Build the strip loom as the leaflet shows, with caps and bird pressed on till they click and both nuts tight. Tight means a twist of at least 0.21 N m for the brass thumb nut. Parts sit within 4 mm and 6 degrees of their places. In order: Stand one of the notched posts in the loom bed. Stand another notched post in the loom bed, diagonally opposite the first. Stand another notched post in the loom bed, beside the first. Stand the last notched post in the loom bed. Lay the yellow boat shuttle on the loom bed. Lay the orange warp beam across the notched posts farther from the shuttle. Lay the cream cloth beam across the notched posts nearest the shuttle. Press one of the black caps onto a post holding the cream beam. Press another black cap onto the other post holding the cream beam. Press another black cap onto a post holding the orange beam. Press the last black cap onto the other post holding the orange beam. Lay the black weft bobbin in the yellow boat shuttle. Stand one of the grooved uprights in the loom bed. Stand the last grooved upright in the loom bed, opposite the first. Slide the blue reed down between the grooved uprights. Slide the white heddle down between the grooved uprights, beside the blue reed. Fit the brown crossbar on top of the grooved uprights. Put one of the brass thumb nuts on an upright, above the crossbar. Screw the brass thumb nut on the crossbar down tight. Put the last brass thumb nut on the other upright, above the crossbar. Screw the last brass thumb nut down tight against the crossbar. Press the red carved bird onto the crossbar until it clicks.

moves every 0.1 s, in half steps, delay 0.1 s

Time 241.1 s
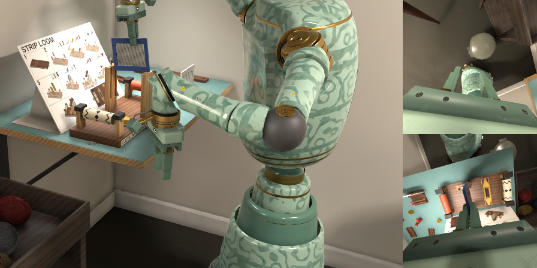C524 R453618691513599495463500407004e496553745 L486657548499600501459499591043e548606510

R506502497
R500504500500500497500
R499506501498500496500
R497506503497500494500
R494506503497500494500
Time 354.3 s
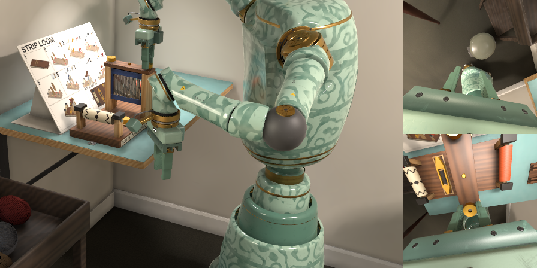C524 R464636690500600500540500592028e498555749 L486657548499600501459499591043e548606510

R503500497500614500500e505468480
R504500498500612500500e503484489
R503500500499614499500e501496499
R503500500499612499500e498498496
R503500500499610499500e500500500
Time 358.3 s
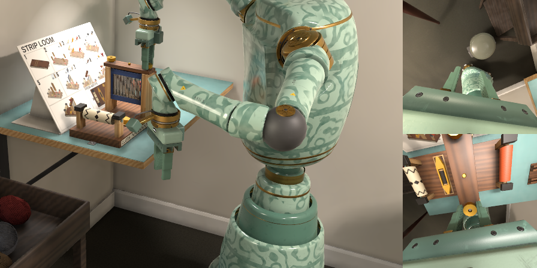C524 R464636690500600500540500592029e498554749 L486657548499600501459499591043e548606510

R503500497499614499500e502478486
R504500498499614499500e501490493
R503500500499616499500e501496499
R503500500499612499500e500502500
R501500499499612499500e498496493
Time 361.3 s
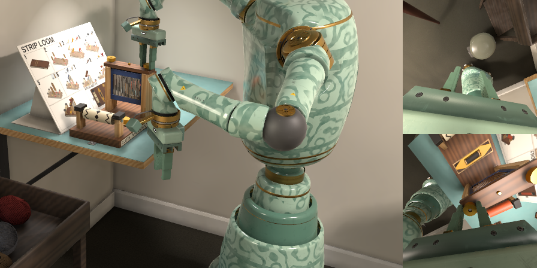C524 R464636690500600499428500569029e496564753 L486657548499600501459499591043e548606510

R503500500500614500500
R503500497499614499500e502472486
R503500497499614499500
R504500498499612499500
R504500498499610499500e504472484
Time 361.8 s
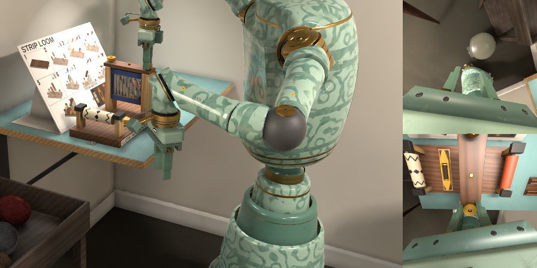C524 R463636690500600500522500598029e497557750 L486657548499600501459499591043e548606510

R504500498499612499500
R503500497499612499500e504470479
R503500497500614500500e502480486
R503500497501612499500e498496496
R503500500499612499500e499502501
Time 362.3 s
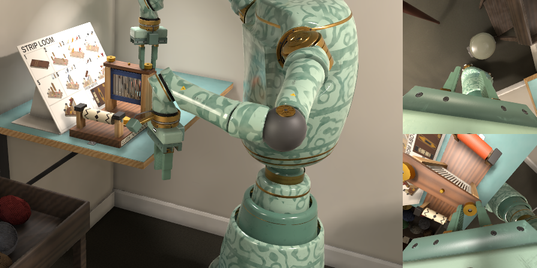C524 R464636690500600500594500533029e499549746 L486657548499600501459499591043e548606510

R503500500499610499500e500500500
R503500500499612499500e500500500
R503500500499612499500e500498497
R501498499499606499500e501494496
R501498499499568499500
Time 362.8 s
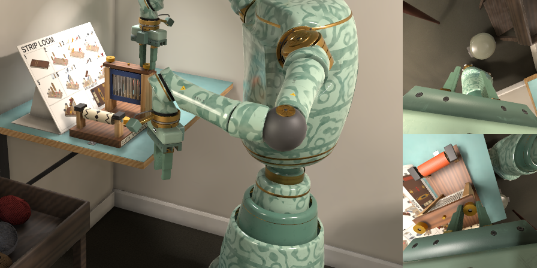C524 R464636690500600500579500438029e499549746 L486657548499600501459499591043e548606510

R501498499
hold
R500498500500498500500
hold
hold
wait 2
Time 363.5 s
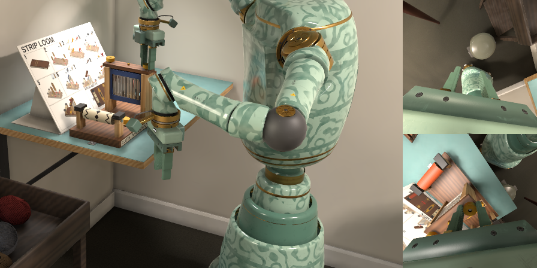C524 R464636690500600500566500425029e499548745 L486657548499600501459499591043e548606510

R501500501500506500490
R501500501500512500500e500506506
R500498500500516500500
R500498500500516500500e497510506
R501498499500512500500
R501500499500510500500
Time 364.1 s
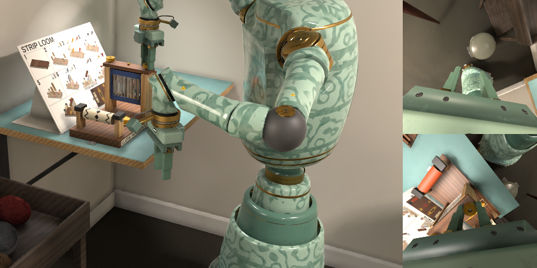C524 R464636690500600500559500420028e499549746 L486657548499600501459499591043e548606510

R500498500500500500500
hold
hold
hold
hold
R503500500500498500512
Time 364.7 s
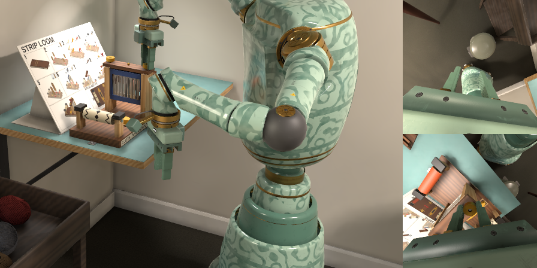C524 R464636690500600500558500419028e498550746 L486657548499600501459499591043e548606510

hold
hold
R500498500
hold
hold
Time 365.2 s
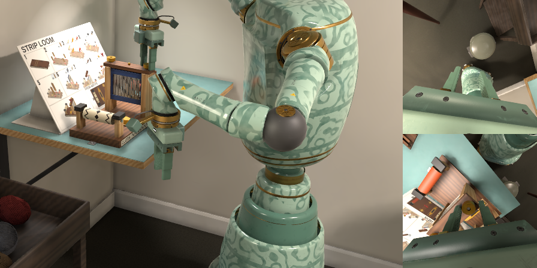C524 R464636690500600500559500419040e498550746 L486657548499600501459499591043e548606510

R501494501
R500468508500498500500
R501444523500490500500
R500454555500474500500
R498484586500458500500e546544574
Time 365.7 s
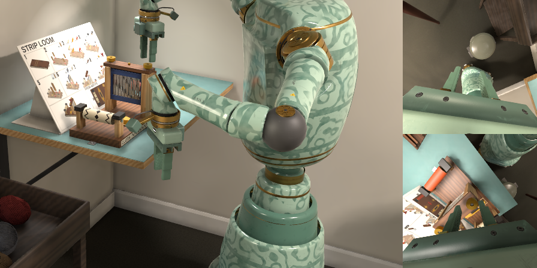C524 R464628693500600500563500422040e502548748 L486657548499600501459499591043e548606510

R497514605500452500500
R496534606500450500497
R496542603501450501500
R497546602503450500500
R497548605503450500500
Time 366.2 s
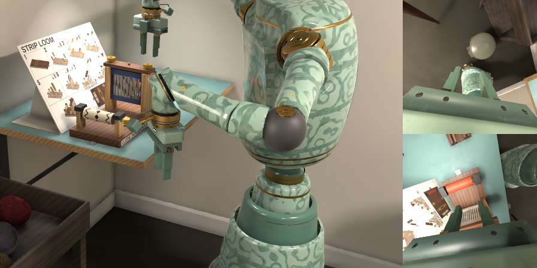C524 R463634720500600499590500456037e514564767 L486657548499600501459499591043e548606510

R497550605503452500500
R497550602501452501500
R497550602503452500500
R496548603503452500500
R496548603503450500500
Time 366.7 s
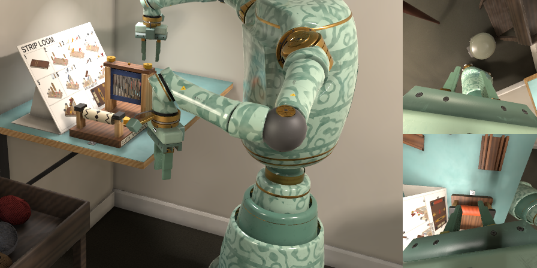C524 R462647746500600499600500498037e527582776 L486657548499600501459499591043e548606510

R497548602501452501500
R497550605501452501500
R497550605501450501500
R497548605503450500500
R497546602503452500500
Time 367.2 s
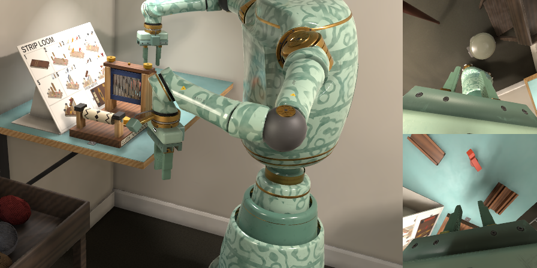C524 R461660773500600498591500541037e532591778 L486657548499600501459499591043e548606510

R497546599501454501500
R497538582501462501500e466480487
R497526561501472501500
R498514534501484501500
hold
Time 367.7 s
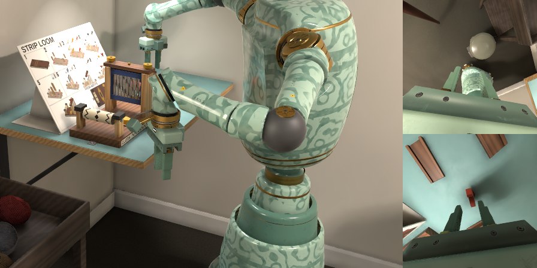C524 R461669793501600499572500569037e525586776 L486657548499600501459499591043e548607509

hold
hold
R499524504503500500500
R500548506
R500556506
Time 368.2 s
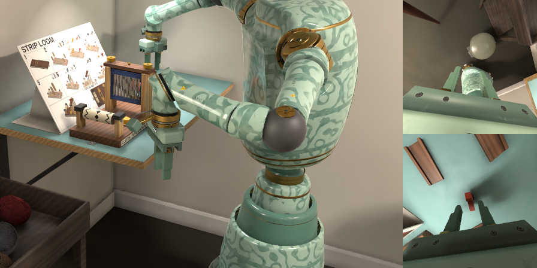C524 R460673794500600500571500570037e523585775 L486657548499600501459499591043e548606509

R500550503
R500534500
R500516500
hold
hold
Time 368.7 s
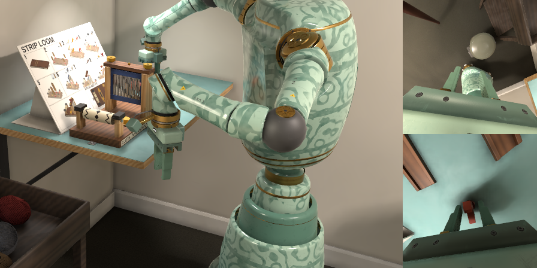C524 R460682795500600500571499570037e516587772 L486657548499600501459499591043e548606509

R501498499500500500463
hold
hold
R501500501
hold
hold
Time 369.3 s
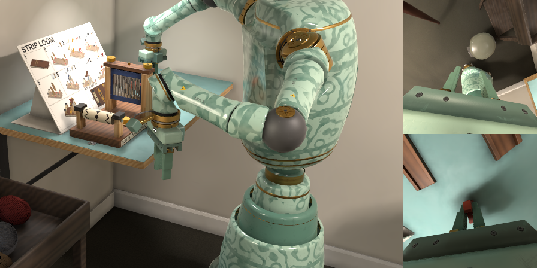C524 R460682795500600500571500570013e516587772 L486657548499600501459499591043e548606509

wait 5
R501472490500502500500e516484507
R498444476500508500500
R493432446500518500500
R492438421500526500500
R489442407500530500500
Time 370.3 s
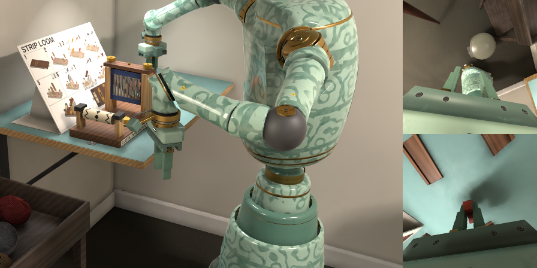C524 R460673790500600500576500565013e522583774 L486657548499600501459499591043e548606510

R489446404500532500500
R490446403499532499500
R490448403499532499500
R490448405499532499500
R489446404500532500500
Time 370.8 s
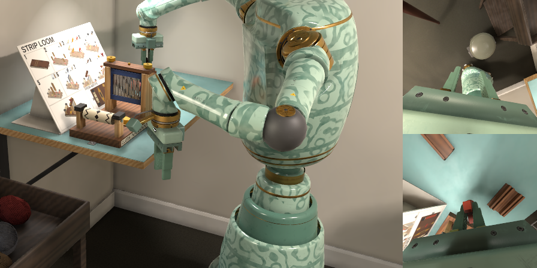C524 R456659765500600501591500541013e523577774 L486657548499600501459499591043e548606510

R490446403497534500500
R492446401497534500500
R490448403499532499500
R489448404499532499500
R489448401500532500500
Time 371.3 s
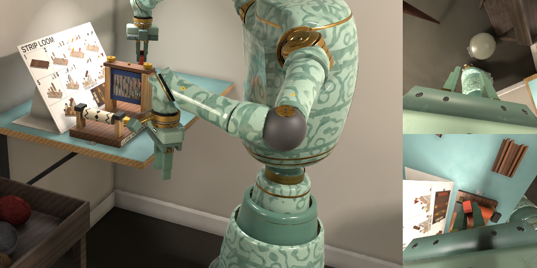C524 R453645740500600501599500513013e514560766 L486657548499600501459499591043e548606510

R489446401499532501500
R489448404497532500500
R490448405497532500500e472468448
R489450404500532500500e469486457
R489460407500532500500e465498461
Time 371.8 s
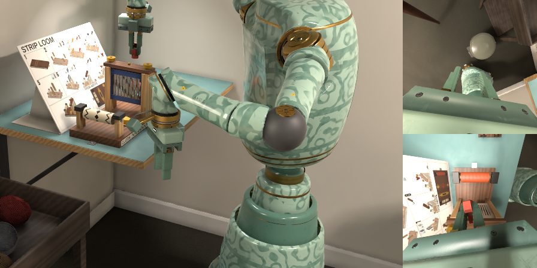C524 R450632714500600501599501483013e506546750 L486657548499600501459499591043e548606510

R489484424497526500500e465508470
R493510449497518500500e471516481
R498516476e483514492
hold
hold
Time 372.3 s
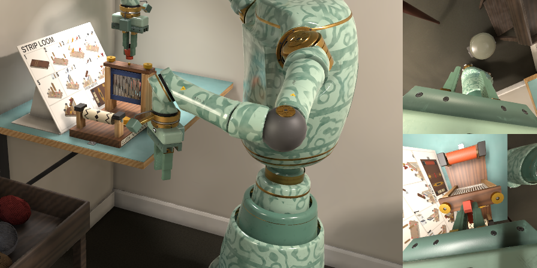C524 R448629697500600501593500464013e498547743 L486657548499600501459499591043e548606510

hold
R500510500
R500518500e492520509
R501518499500502500500e490524510
R500510500e496516510
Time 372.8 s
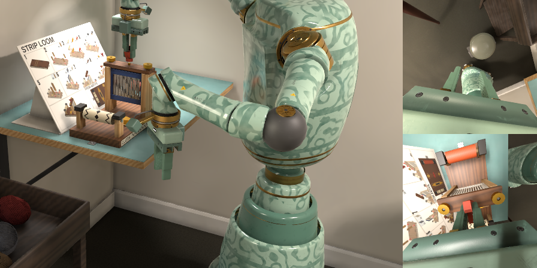C524 R448631697500600500593500464013e497549743 L486657548499600501459499591043e548606510

R501508501499500501500e497514509
R501508501e497514509
Re497512506
hold
hold
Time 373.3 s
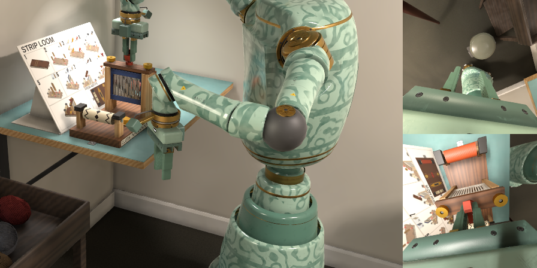C524 R448633697500600500593500464013e496553746 L486657548499600501459499591043e548606510

hold
hold
R500506500
R500512500
R500516500
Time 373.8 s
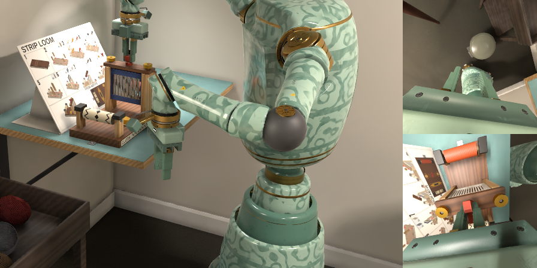C524 R448634697500600500593500464013e496553746 L486657548499600501459499591043e548606510

R501522501
R501522501
hold
R501512501
R501504501
R501502501
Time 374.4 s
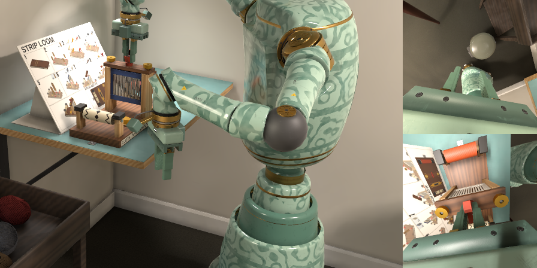C524 R448634697500600500593500464013e496553745 L486657548499600501459499591043e548606510

R500502500500500500500
hold
hold
R500502500500500500512
hold
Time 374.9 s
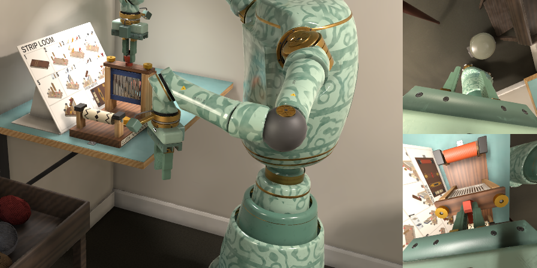C524 R448634697500600500593500464015e496553745 L486657548499600501459499591043e548606510

hold
R503498500
hold
hold
hold
R500478500
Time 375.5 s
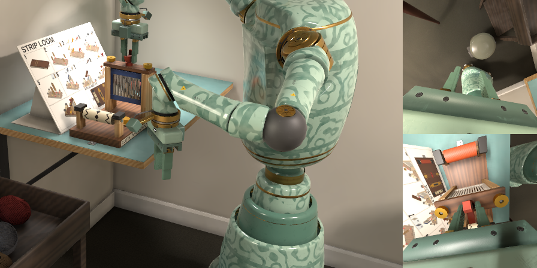C524 R448634697500600500593500464025e496553745 L486657548499600501459499591043e548606510

R500452500
R500430500e520476505
R501422501500500500540e516486507
R501430501500500500540e513490507
R501446501501500499540
